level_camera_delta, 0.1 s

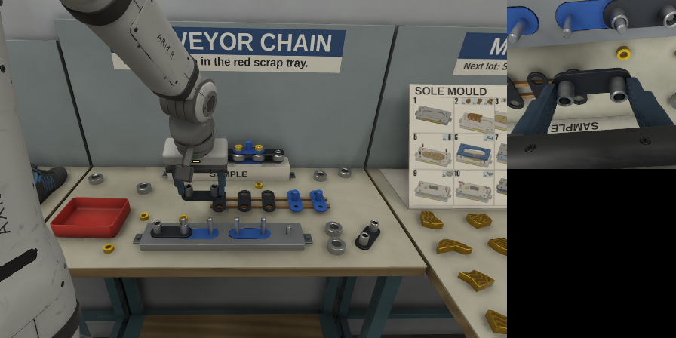R -100 357 537, -2 95 31, -100 -1 -4, 71. Camera 457, 1 50 87, 100 -2 0

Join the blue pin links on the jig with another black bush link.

R534503469500502499496
